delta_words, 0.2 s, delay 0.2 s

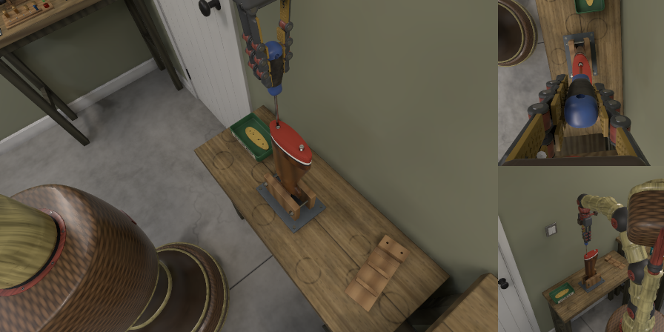R -2 316 381, 1 100 0, 86 -1 52, 30. Base. Camera 813, -12 86 51, 99 13 0

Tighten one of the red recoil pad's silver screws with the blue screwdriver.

R left 1 down 9 ccw 3 close 30 B500500500
